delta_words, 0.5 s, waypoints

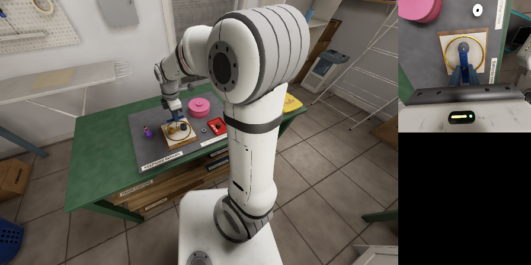R -115 461 462, 0 100 -1, 44 -1 -90, 18. Camera 603, 0 78 62, 100 0 0

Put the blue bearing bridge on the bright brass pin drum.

R right 2 down 14 close 6
